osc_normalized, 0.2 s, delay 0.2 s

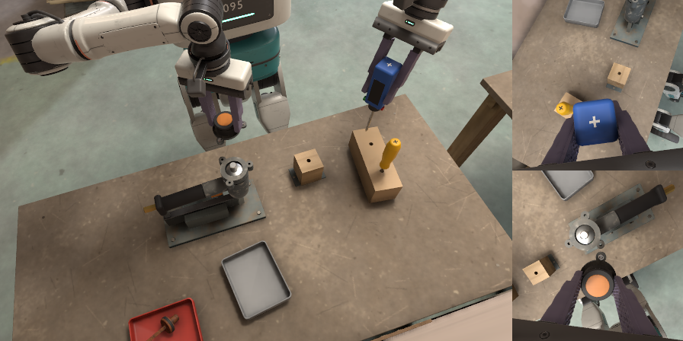R 408 -99 267, -1 0 -100, -59 -80 1, 48. L 455 232 280, 20 -35 -92, -86 -50 0, 42. Camera 884 -142 854, -50 10 -86, 30 95 -6

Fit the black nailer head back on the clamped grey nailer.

[0.140, -0.023, -0.043, -0.002, 0.001, 0.055, 0.40, 0.000, 0.000, 0.000, 0.000, 0.000, 0.000, 0.50]
